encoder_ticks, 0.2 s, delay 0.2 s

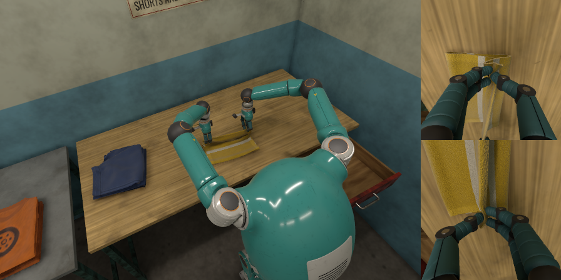R joints 113 53 -100 83 105 -71 57, 566 -166 888, 1 -1 -100, 99 -12 1, 0, tips 0 -20 143, 12 -2 144, -12 -3 145. L joints 121 35 -113 66 -58 66 39, 592 78 890, 0 0 -100, 99 -12 0, 0, tips 0 8 145, 12 -5 146, -12 -6 146. Torso joints 440. Base. Camera -265 380 1871, 63 -24 -73, -43 -90 -8
3335,2646,905,2988,3244,1240,2694,0,0,-20,143,12,-2,144,-12,-3,145,3426,2447,759,2801,1384,2805,2488,0,0,8,145,12,-5,146,-12,-6,146,440,0,0,2048

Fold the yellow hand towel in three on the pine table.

3334,2645,905,2986,3245,1239,2692,0,0,-2,136,12,-14,137,-12,-17,136,3425,2446,760,2798,1385,2806,2487,0,0,-14,132,12,13,138,-12,9,138,440,1,0,2048
